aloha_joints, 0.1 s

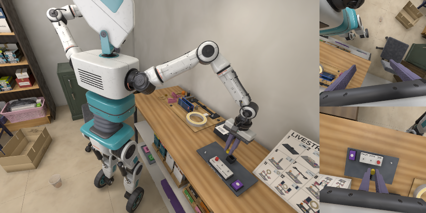R joints -38 135 -72 85 -147 -48 -71, 154 -706 134, 0 0 -100, 47 88 0, 17. L joints -11 135 45 99 -40 104 -141, 339 282 472, 0 0 -100, 0 100 0, 128. Torso joints 397. Base. Camera -471 -606 720, 73 39 -56, 50 -86 6
[-0.189, 2.350, 0.787, 1.735, -0.702, 1.818, -2.464, 1.00, -0.668, 2.362, -1.250, 1.478, -2.560, -0.843, -1.246, 0.13, 0.397, 0.000, 0.000, 0.000]

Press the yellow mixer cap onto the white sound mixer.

[-0.189, 2.351, 0.787, 1.735, -0.702, 1.818, -2.464, 1.00, -0.649, 2.314, -1.277, 1.498, -2.541, -0.801, -1.268, 0.07, 0.397, 0.000, 0.000, 0.000]
